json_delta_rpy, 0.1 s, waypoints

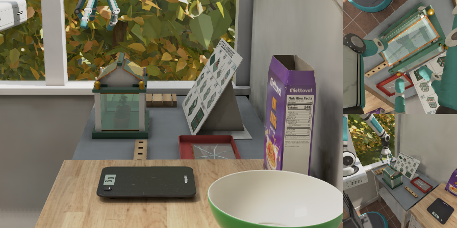R 430 129 349, 0 0 -100, 100 10 0, 70, tips 0 -43 146, 108 -35 133, 25 35 146, -25 35 146, -113 -37 129. Base. Camera 809 -1714 594, -7 96 -28, 100 8 1

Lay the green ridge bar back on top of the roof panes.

{"done": true}
